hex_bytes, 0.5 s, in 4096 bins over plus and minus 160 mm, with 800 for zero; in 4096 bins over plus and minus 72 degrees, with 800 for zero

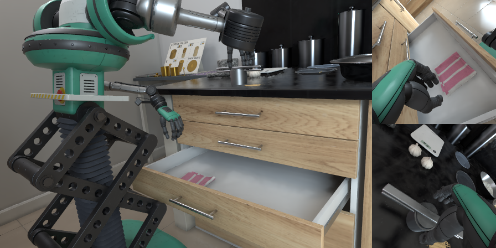R 212 51 1162, -1 100 0, 74 0 67, 85, tips 15 -3 124, 21 97 125, 4 98 125, -12 98 121, -28 99 105. L -104 335 1159, 0 100 -2, -73 1 68, 24, tips 15 -27 124, 21 -66 125, 4 -67 125, -13 -67 121, -28 -69 109. Base. Camera 955, -3 24 97, 99 11 0

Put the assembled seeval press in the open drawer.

7FC812A0080080080034A8008428018007BF8018007BF8008017C38008037C981B800800800800800800BFA800800800800800800800800800800800800800800800800800800
